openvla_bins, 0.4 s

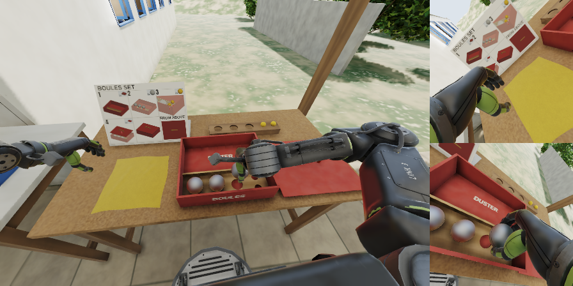R 90 102 521, 0 71 70, 4 -70 71, 55, tips 15 12 124, 21 82 125, 4 82 126, -13 75 121, -27 76 109. L -422 63 504, 3 61 79, -12 79 -60, 46, tips 15 -17 124, 21 -77 126, 4 -77 125, -12 -78 122, -28 -80 109. Base. Head -9 46. Camera 562, 0 -69 -72

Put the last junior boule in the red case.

128 137 137 128 128 128 107 128 128 128 128 128 128 128 128 128 128 128 128 128 128 128 128 128 128 128 128 128 120 128 128 128 128 128 128 128 128 128 128 128 128 128 128 128 128 128 128 128 128
